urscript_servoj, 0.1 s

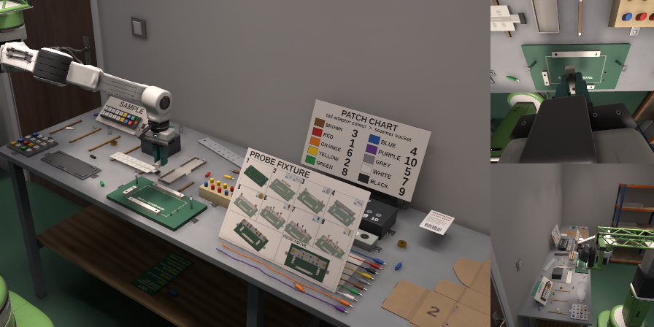R joints 108 102 -117 107 94 -61 -15, 531 -484 149, 0 0 -100, 17 -98 0, 15. Torso joints 471. Base. Camera -664 -1680 1079, 71 50 -49, 59 -81 3
servoj([1.8770, 1.7750, -2.0434, 1.8642, 1.6488, -1.0623, -0.2584])
rq_move(214)
set_torso([0.471])
set_base([0.000, 0.000, 0.0000])

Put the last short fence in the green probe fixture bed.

servoj([1.8944, 1.7425, -2.0364, 1.6847, 1.7092, -1.0927, -0.3816])
rq_move(237)
set_base([0.000, 0.000, -0.0001])
